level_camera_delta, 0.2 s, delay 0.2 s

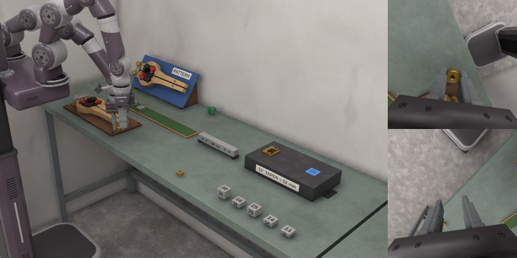R -267 768 1621, -1 100 0, -8 0 100, 38. L -324 889 1836, 0 100 1, -100 0 -9, 26. Base. Camera 961, 0 44 90, 100 0 0

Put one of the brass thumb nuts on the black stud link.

R500500500 L462467568500461501490 B500500500
